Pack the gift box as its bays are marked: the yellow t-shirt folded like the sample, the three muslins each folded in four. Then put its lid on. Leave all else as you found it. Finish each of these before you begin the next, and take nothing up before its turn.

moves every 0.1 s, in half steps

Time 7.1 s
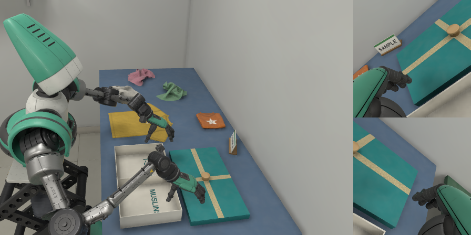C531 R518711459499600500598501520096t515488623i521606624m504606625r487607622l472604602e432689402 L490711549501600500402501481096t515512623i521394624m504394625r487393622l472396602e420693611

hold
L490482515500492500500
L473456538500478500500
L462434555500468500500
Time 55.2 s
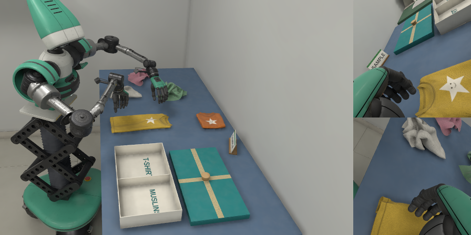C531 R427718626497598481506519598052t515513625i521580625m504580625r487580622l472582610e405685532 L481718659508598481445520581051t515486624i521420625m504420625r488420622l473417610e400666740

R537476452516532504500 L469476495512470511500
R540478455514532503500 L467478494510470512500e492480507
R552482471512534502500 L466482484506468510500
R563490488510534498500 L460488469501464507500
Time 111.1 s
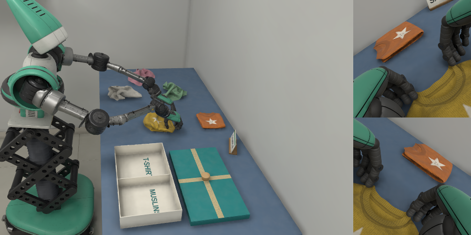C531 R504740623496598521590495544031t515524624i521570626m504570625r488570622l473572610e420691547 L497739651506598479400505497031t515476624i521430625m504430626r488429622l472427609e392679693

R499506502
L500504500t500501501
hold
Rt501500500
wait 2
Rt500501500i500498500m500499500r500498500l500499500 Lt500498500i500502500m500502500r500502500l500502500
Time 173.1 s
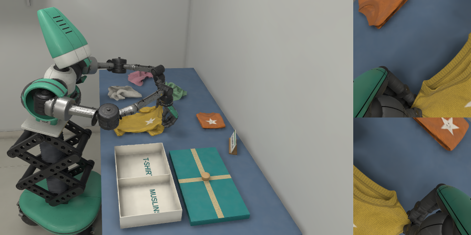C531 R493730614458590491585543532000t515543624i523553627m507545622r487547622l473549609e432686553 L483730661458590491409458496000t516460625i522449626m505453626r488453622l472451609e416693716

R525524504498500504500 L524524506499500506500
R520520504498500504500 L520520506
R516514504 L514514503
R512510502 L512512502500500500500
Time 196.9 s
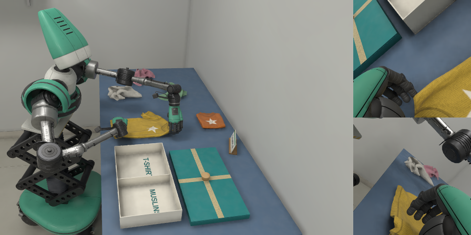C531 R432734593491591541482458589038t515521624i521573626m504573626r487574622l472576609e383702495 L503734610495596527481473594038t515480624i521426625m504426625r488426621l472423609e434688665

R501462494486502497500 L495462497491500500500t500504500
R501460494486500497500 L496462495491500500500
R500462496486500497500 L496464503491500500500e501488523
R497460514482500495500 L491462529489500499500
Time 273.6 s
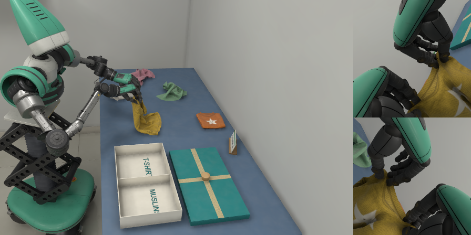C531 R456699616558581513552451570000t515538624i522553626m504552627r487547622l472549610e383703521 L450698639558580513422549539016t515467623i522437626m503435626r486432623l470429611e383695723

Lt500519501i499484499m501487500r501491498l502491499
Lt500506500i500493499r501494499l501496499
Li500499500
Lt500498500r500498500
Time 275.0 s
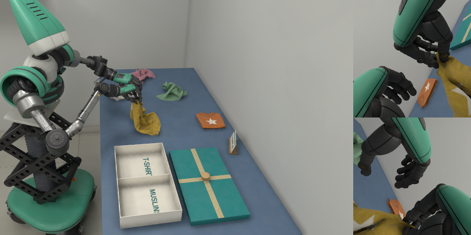C531 R456699617558581513552451570000t515538624i522553626m504552627r487547622l472549610e383703521 L450698639558580513422549539047t515485624i521422625m504422626r487422622l473420609e383695723

L478472502
L471464503
L474466507499498502500
L488476523494494511500
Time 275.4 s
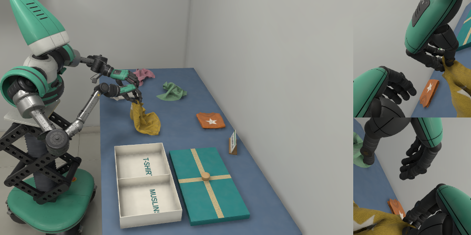C531 R456699617558581513552451570000t515538624i522553626m504552627r487547622l472549610e383703521 L445692640558581513422549539047t515485624i521422625m504422626r487422622l473420609e384693723

L503484540487488520500
L514490550481486524500e482478525
L515492553481484524500
L513492552481484524500
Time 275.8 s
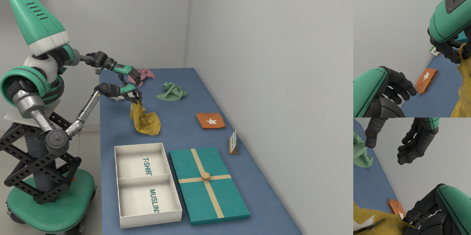C531 R456699617558581513552451570000t515538624i522553626m504552627r487547622l472549610e383703521 L447690649544589508413541526047t515485624i521422625m504422626r487422622l473420609e381689727

L513492552480486525500
L513490552481486524500
L517494550482486525500
L525510538490484524500
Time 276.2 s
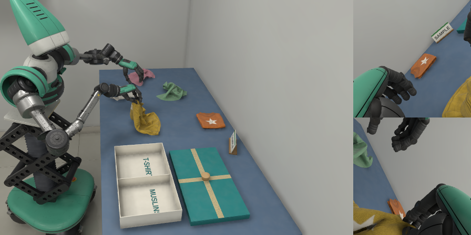C531 R456699617558581513552451570000t515538624i522553626m504552627r487547622l472549610e383703521 L449689659528596499405527513047t515485624i521422625m504422626r487422622l473420609e377687731

L535528528496484525500
L540538519500484525500
L542542520501484523500
L542542520501482523500
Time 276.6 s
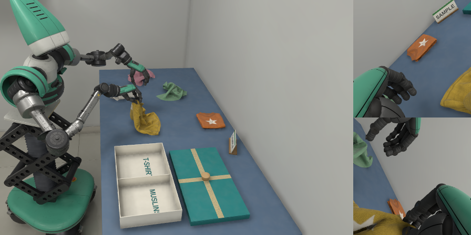C531 R456699616558581513552451570000t515538624i522553626m504552627r487547622l472549610e383703521 L456696664510599500401510501047t515485624i521422625m504422626r487422622l473420609e382688727

L538538518501484523500
L523524512501490514500
hold
hold
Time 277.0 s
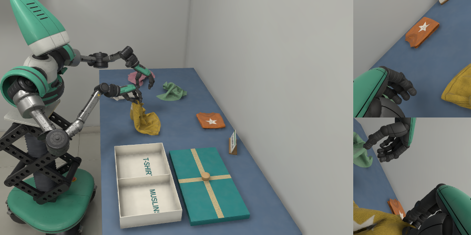C531 R456699616558581513552451570000t515538624i522553626m504552627r487547622l472549610e383703521 L461701667499600501400499493047t515485624i521422625m504422626r487422622l473420609e385689723

hold
hold
R486508492504506509500
R473516483508512520500
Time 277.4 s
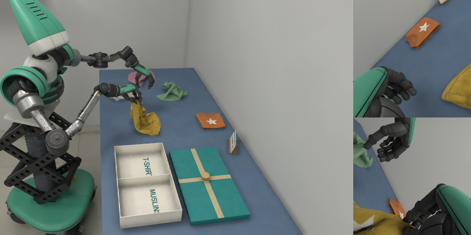C531 R455699616556581513554452569000t515538624i522553626m504552627r487547622l472549610e382703521 L461701667500600501400500494047t515485624i521422625m504422626r487422622l473420609e385689723

R464522479511514526500e484504487
R464522479511514526500e483502484
R466522479511516526500
R465522481511516526500t506540477
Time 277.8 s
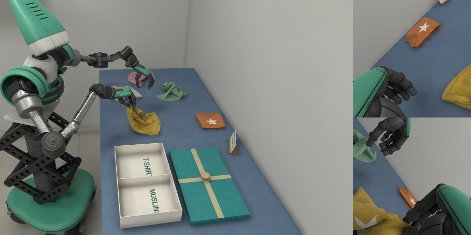C531 R447704612542589515569458559000t515538624i522553626m504552627r487547622l472549610e379705518 L461701666500600501400500494047t515485624i521422625m504422626r487422622l473420609e385689723

R466522479511514526500
R466524479509514525500
R466532479504518522500
R467546480496522520500
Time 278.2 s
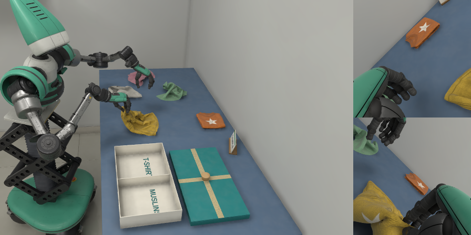C531 R441709609530594517580465550000t515538624i522553626m504552627r487547622l472549610e375706516 L461701667500600501400500494047t515485624i521422625m504422626r487422622l473420609e385689723

R466552482491524520500
R466552482491526520500
R467552480491526518500
R469554481491524518500
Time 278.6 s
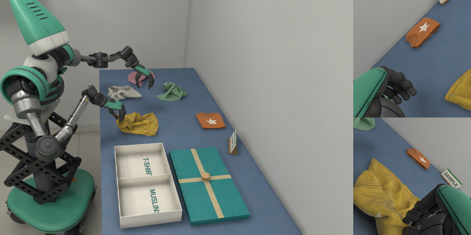C531 R433721604518598507592481534000t515538624i522553626m504552627r487547622l472549610e372710518 L461701667500600501400500494047t515485624i521422625m504422626r487422622l473420609e385689723

R477554483492520519500
R484554487494516520500
R489554487494512520500
R490550488495510518500
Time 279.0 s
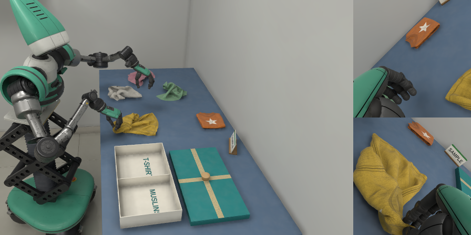C531 R428732600505600502597495523000t515538624i522553626m504552627r487547622l472549610e370713519 L461701667500600501400500494047t515485624i521422625m504422626r487422622l473420609e385689723

R493532492496508512500
hold
hold
hold
R500500500
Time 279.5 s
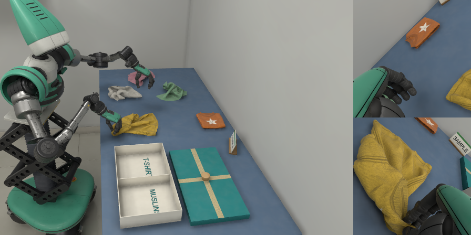C531 R427736599500600500598500520000t515538624i522553626m504552627r487547622l472549610e370714520 L461701667500600501400500494047t515485624i521422625m504422626r487422622l473420609e385689723

Rt506539479r500501500
Rt503526488i498486494m501493495r499508501l498506501
Rt501499499i499508500m500513500r499521502l498521501
Rt500479501i499523499m500522498r498531502l500525501
Rt500474501i499525499r500523500l501520499
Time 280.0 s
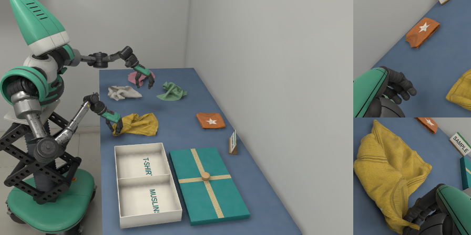C531 R427736599500600500598500520011t515536624i521560626m504563627r486566624l470566611e370714520 L461701667500600501400500494047t515485624i521422625m504422626r487422622l473420609e385689723

Rt500477500i499520498m500515498r502510498
Rt500491499i500507499r502503498l501508498
Rt500499500m500504500
hold
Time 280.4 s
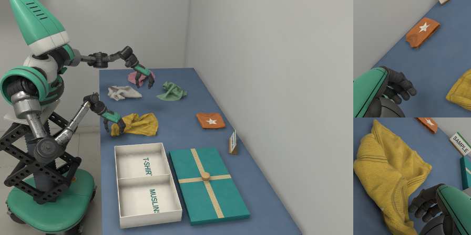C531 R427736599500600500598500520048t515515624i521579625m504578625r488577622l472579609e370714520 L461701667500600501400500494047t515485624i521422625m504422626r487422622l473420609e385689723

hold
hold
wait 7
R497472494e509486491
R494446486
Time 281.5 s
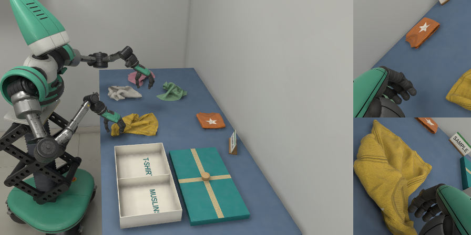C531 R427735599500600500598500520048t515515625i521578625m504578625r488578622l472580609e370713519 L461701667500600501400500494047t515485624i521422625m504422626r487422622l473420609e385689723

R492430480502498501500
R494432481
R516434486
R538438493
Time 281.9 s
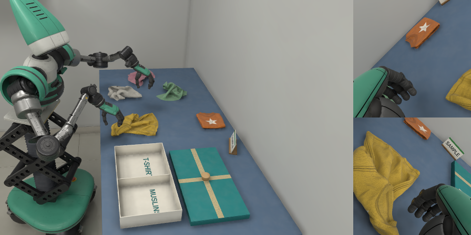C531 R427721595500600501598500521048t515515625i521578625m504578625r488578622l472580609e374709518 L461701666500600501400500494047t515485624i521422625m504422626r487422622l473420609e385689723

R552440496
R554440497
R555440495
R555440495
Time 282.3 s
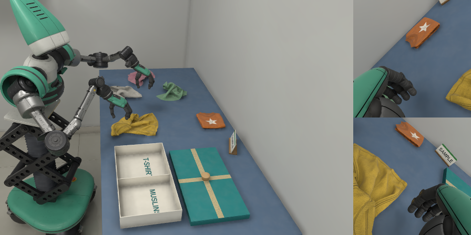C531 R438709595499600500598501521048t515515625i521578625m504578625r488578622l472580609e383704523 L461701667500600501400500494047t515485624i521422625m504422626r487422622l473420609e385689723

R555440495
R554444497
R556468505
R559492513
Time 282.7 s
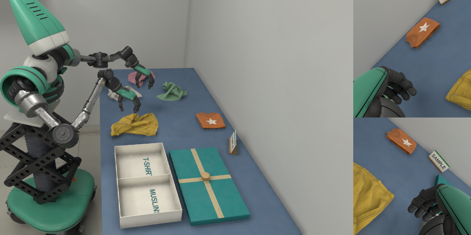C531 R449699594499600500598501521048t515515625i521578625m504578625r488578622l472580609e391698528 L461701667500600501400500494047t515485624i521422625m504422626r487422622l473420609e385689723

R563506518
R563508518
R563508518
R558508515
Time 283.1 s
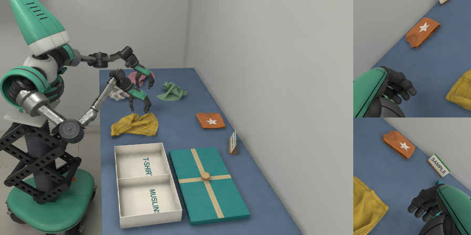C531 R461700597499600500598501521048t515515625i521578625m504578625r488578622l472580609e395696534 L461701667500600501400500494047t515485624i521422625m504422626r487422622l473420609e385689723

R537504511
R515502506
hold
hold
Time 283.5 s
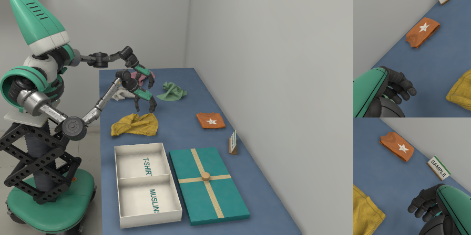C531 R467701599499600500598501521048t515516625i521578625m504578625r488578622l472580609e397695537 L461701667500600501400500494047t515485624i521422625m504422626r487422622l473420609e385689723

hold
R511532508500494500500 L515530485500502500500
R525564518500486500500 L528560469500504500500
R531584523500480500500 L534580461499506502500
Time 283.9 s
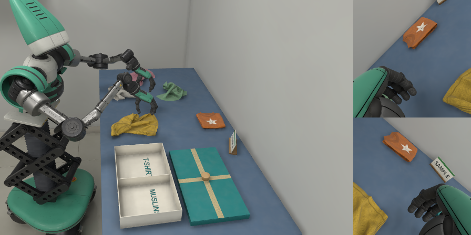C531 R469707601499600500597501525048t515516625i521578625m504578625r488578622l472581609e396697537 L463707664500600501400500495047t515485624i521422625m504422626r487422622l473420609e386691721

R531582523499480497500e492520507 L534580461498506499500e509524475
R528580524499480497500 L534578461498506499500
R526576523501482498500 L530574464498506499500
R518564517 L520562475
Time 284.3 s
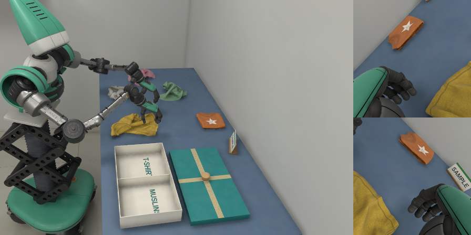C531 R475721605500600499593500537048t515516625i521578625m504578625r488578622l472581609e395701540 L469721657499600500400499499047t515484624i521422625m504422626r487422622l473420609e388696716

R510548507500496500500 L511548488501502498500
R505536503 L505538496
R503536504 L502536496
R503538504 L502534496
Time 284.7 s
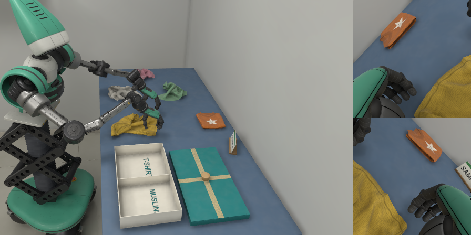C531 R477731607500600500592500540048t515516625i521578625m504578625r488578622l472581609e394704541 L472730654499600500400499500047t515485624i521422625m504422626r487422622l473420609e388700714

R503536504 L502536496
R504536502 L503536495
R501534503 L505534496
R501520503 L501522498
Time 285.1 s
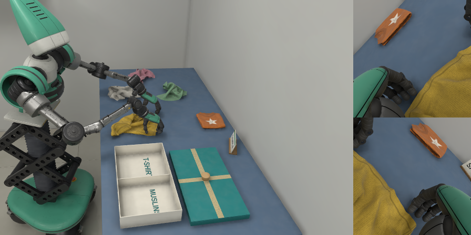C531 R478739607500600500592500540048t515516625i521578625m504578625r488578622l472581609e393706542 L473738653500600500400500500047t515484624i521422625m504422626r487422622l473420609e387702712

hold
R500500500 L500498500
hold
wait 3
L498500499
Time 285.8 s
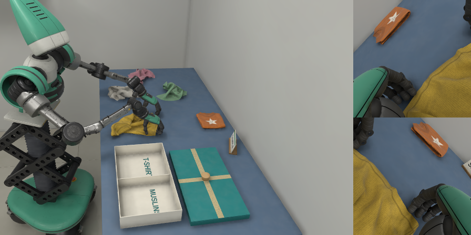C531 R478741608500600500592500540048t515516625i521578625m504578625r488578622l472581609e392706543 L473740653500600500400500500047t515484624i521422625m504422626r487422622l473420609e387703712

R498502499 L498502499
R498506499 L500506500
R500508500 L500506500
R500508500 L500506500
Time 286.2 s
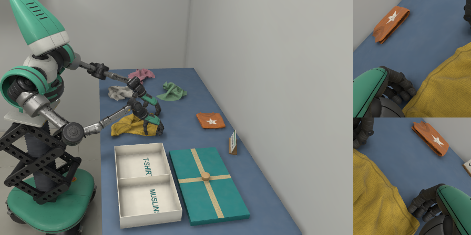C531 R478742608500600500592500540048t515515625i521578625m504578625r488578622l472581609e392707543 L473741653500600500400500500047t515484624i521422625m504422626r487422622l473420609e387703712

R500506500 L500506500
R500508500 L499508502
R500508500
Rt500501500
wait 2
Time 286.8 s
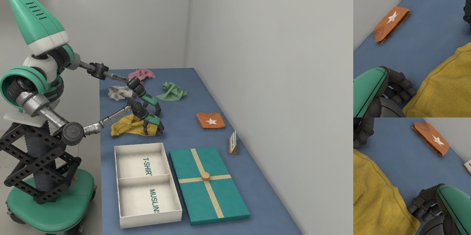C531 R477742608500600500592500540048t515516624i521578625m504578625r488578622l472581609e392707543 L473741653500600500400500500047t515484624i521422625m504422625r487422622l473420609e387703712

Rt500502500m500499500r500499500l500497500 Lt500499500i500501500m500502500r500501500l500501500
Rt500505500i500496501m500495500r500495500l500493500 Lt500495500i500505500m500505500r500505500l500505500
hold
Ri500496500m500495500r500495500l500494500 Li500505500m500505500r500505500l500505500
Rt501505500i500494500m500495500r500494500l500494500 Lt500495500i500505500m500505500r500506500l500505500
